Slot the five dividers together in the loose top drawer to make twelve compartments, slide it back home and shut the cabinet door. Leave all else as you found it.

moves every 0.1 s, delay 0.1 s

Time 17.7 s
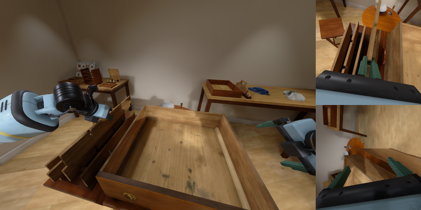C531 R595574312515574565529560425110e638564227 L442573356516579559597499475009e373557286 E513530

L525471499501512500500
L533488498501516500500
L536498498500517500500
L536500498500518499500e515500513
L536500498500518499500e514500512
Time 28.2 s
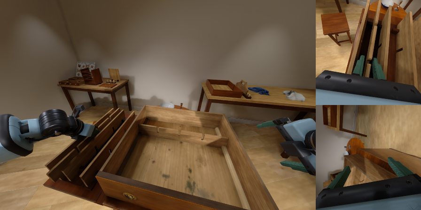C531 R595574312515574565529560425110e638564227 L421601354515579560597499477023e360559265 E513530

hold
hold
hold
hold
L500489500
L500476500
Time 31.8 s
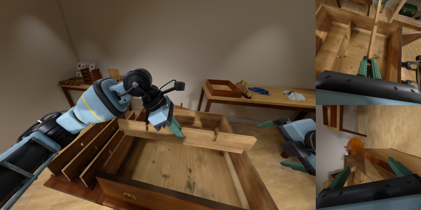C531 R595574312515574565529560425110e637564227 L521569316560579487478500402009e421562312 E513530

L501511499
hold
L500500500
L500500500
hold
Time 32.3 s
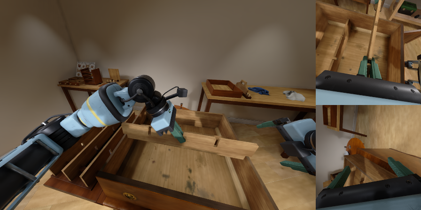C531 R595574312515574565529560425110e638564227 L521571315560579486478500402009e421564312 E513530

hold
Le496494500
Le492484501
Le489478500
Le488475499
Le490475499
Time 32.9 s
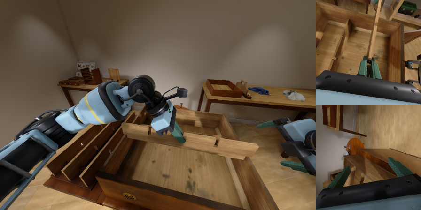C531 R595574312515574565529560425110e638564227 L522571316560579487478500402009e417555312 E513530

L499501500e493479499
Le496487499
hold
hold
L500505500
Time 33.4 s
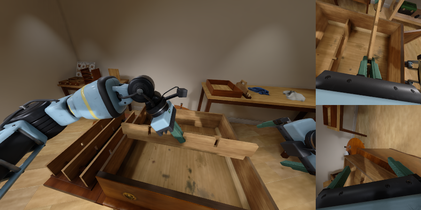C531 R595574312515574565529560425110e638564227 L521571315560579487478500402009e415549312 E513530

L500510500500500499500
L500514499
L500515500
L500518500
L500522499
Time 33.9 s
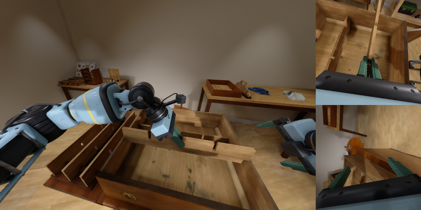C531 R595574312515574565529560425110e638564227 L522579315561578487478500402009e414554311 E513530

L500528499
L500531500e497513498
L500531500e497512498
L500527500
L500521499
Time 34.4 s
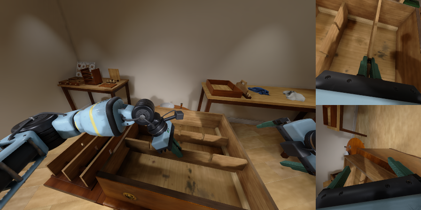C531 R595574312515574565529560425110e638564227 L522594316560579487478500402009e413562311 E513530

L499513500
L499507500
hold
L500500500
hold
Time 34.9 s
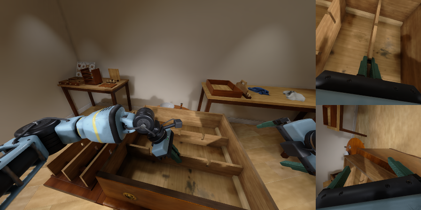C531 R595574312515574565529560425110e638564227 L522599316560579487478500402009e413564310 E513530

hold
L500501500
L500502501
L500502501
L500502500
hold
L500502500500500500515
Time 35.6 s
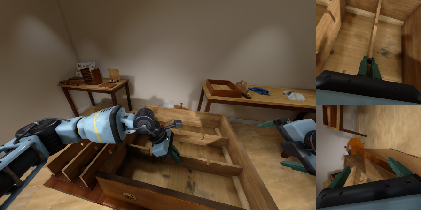C531 R595574312515574565529560425110e638564227 L522600316560579487478500402009e413564310 E513530

hold
hold
hold
L500498500
L498488500
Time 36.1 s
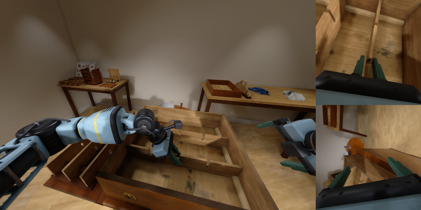C531 R595574312515574565529560425110e638564227 L522600316560579487478500402024e413564310 E513530

L495477501
L493466503
L492458503
L491454503499499500500
L488455503499496500500e491474498
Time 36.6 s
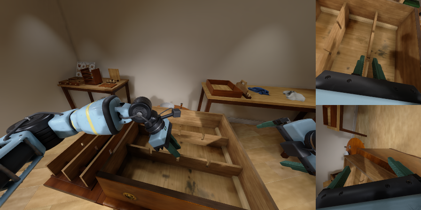C531 R595574312515574565529560425110e638564227 L518584317560579487479500402024e411555310 E513530

L482467506500490500500e482477494
L475481508500485500500e474487490
L473493509500483500500
L473498509500483500500
L474500508500483500500
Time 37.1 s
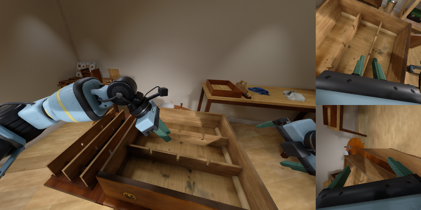C531 R595574312515574565529560425110e638564227 L505571321562578503505500400024e398549305 E513530

L474500508500482500500
L473499508500482500500
L473499509500482500500
L473500509500482500500
L473500508500483501500
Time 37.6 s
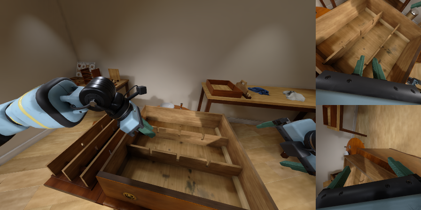C531 R595574312515574565529560425110e638564227 L490571325558578524539499408024e386548298 E513530

L472500508500483501500
L472500508500482500500e483496485
L472499508500482500500e483496485
L472499508500482500500e485498486
L471500508500482500500e487497486
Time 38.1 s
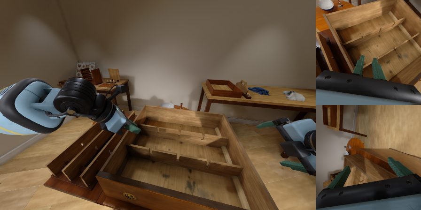C531 R595574312515574565529560425110e638564227 L475571330547578541567499426024e376546289 E513530

L471500508500483501500e488497487
L472500508500483501500e490500489
L472499507500482500500
L471500507500482500500
L471501507500482500500
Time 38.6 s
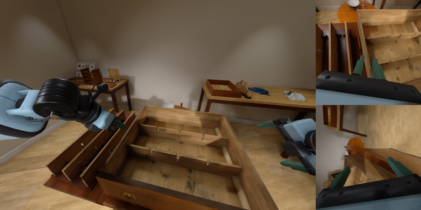C531 R595574312515574565529560425110e638564227 L459571334531578554588499452024e370546283 E513530

L471505507500483500500
L473511506500484501500
L481524504500488501500
L489534503500493500500
L495532501
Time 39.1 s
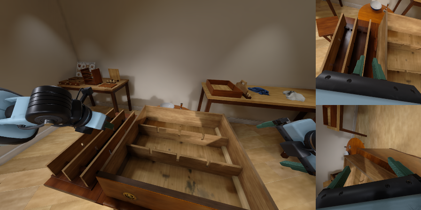C531 R595574312515574565529560425110e638564227 L448578337517579560597499474024e367550278 E513530

L499523500
L501511500
L500504500
hold
hold
